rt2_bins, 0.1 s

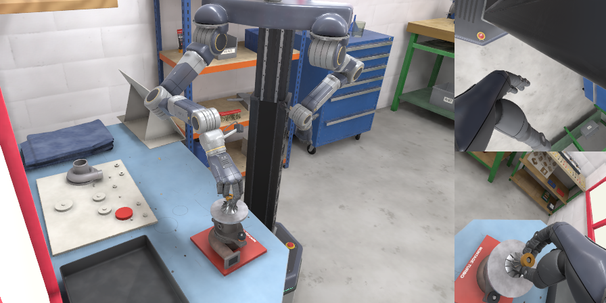R 530 22 201, 0 0 -100, 61 79 0, 16, tips 11 31 124, 23 62 125, 7 62 125, -10 40 59, -21 40 54. L -147 185 150, -91 39 -14, -2 29 96, 96, tips 15 12 123, 21 -106 124, 4 -106 125, -13 -107 122, -28 -104 102. Base. Camera 1377 268 869, -83 -25 -50, -31 95 3

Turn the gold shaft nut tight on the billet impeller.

0 128 128 128 128 128 113 253 129 129 128 128 128 128 128 128 128 128 128 128 128 128 128 128 128 128 128 128 128 0 128 128 128 128 128 128 128 128 128 128 128 128 128 128 128 128 128 128
